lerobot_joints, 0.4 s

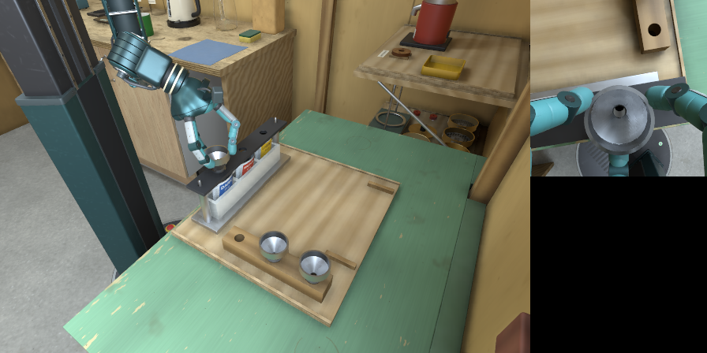R joints 68 -14 133 50 -91 100, 288 -221 170, 30 -27 -91, -92 -34 -20, 50, tips 0 -33 152, 29 17 152, -29 17 152. Torso joints 776. Base. Camera 415 -757 560, -4 76 -64, 100 2 -3
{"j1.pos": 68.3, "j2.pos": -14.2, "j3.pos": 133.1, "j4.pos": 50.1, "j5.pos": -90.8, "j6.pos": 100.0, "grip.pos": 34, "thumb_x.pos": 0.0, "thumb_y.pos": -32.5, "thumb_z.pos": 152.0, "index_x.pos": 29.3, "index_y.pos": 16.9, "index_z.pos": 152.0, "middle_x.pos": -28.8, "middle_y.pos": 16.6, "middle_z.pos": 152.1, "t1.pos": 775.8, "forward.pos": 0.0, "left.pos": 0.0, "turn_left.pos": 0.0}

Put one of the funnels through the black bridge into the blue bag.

{"j1.pos": 68.1, "j2.pos": -14.2, "j3.pos": 132.4, "j4.pos": 50.0, "j5.pos": -90.5, "j6.pos": 99.7, "grip.pos": 23, "thumb_x.pos": 0.0, "thumb_y.pos": -23.4, "thumb_z.pos": 149.0, "index_x.pos": 17.3, "index_y.pos": 9.9, "index_z.pos": 148.0, "middle_x.pos": -16.7, "middle_y.pos": 9.6, "middle_z.pos": 148.0, "t1.pos": 775.8, "forward.pos": 0.0, "left.pos": 0.0, "turn_left.pos": 0.0}
